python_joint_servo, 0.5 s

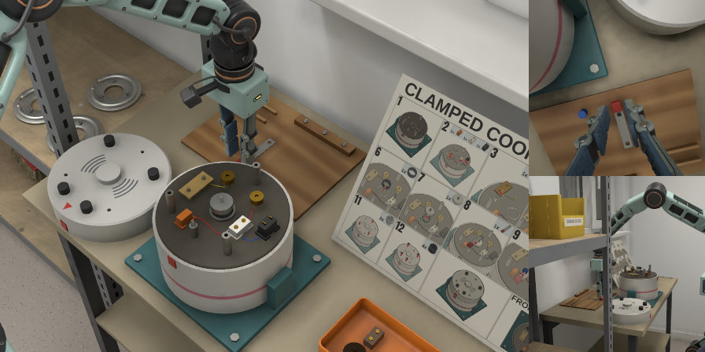R joints -32 55 -30 81 31 52 -13, 597 134 772, 0 0 -100, -11 99 0, 26. Torso joints 289. Base. Camera 43 -602 1754, 42 51 -75, 76 -65 -2
arm.servo_j([-0.556, 0.961, -0.515, 1.419, 0.535, 0.907, -0.224])
arm.gripper.move(0.026)
torso.move(0.289)
base.move(0.000, 0.000, 0.000)

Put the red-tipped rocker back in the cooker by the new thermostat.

arm.servo_j([-0.552, 0.968, -0.510, 1.422, 0.540, 0.892, -0.225])
